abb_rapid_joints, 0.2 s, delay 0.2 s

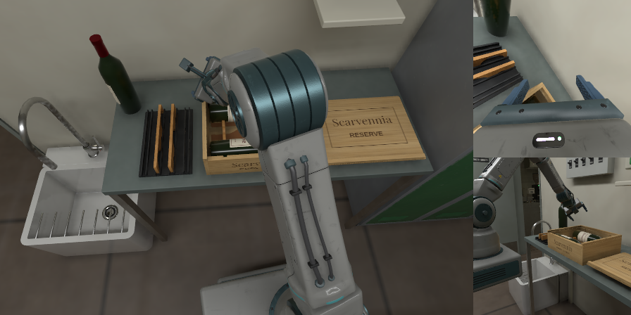R joints -13 36 -5 104 -24 -15 -24, 736 126 186, 78 20 -60, 59 -56 58, 97. Torso joints 490. Base. Camera 108 137 824, 47 -8 -88, -19 -98 -1
MoveAbsJ [-12.8,36.4,-4.7,103.8,-24.3,-14.8,-23.5], vmax, fine, tool0;
g_MoveTo 97.0;
Set_torso [490.2];
Set_base [0.0,0.0,0.0];

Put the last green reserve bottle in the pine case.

MoveAbsJ [-7.7,42.9,8.9,95.8,-24.7,-16.5,-14.4], vmax, fine, tool0;
g_MoveTo 101.5;
Set_base [0.1,0.0,0.0];
